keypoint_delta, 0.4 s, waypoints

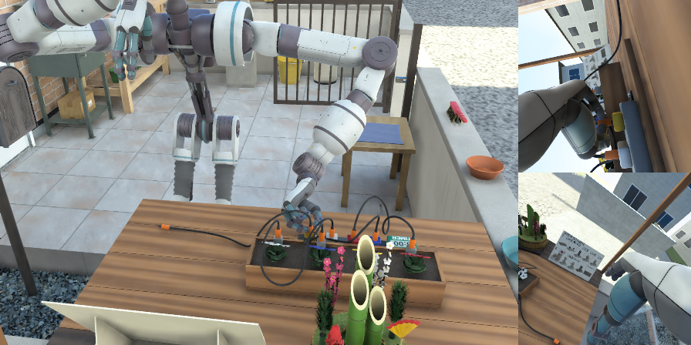R -311 360 1194, 0 100 -1, -19 -1 -98, 119, tips 21 -14 152, 30 130 154, 6 130 155. L 138 838 1123, 42 34 -84, 84 20 50, 0, tips 20 -42 133, 27 -69 136, 9 -56 79. Camera 926, -1 50 87, 100 2 0

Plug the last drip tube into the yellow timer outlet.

R501501497500498501500500501 L501516500501502500494498496t508471482i506527480m500501501
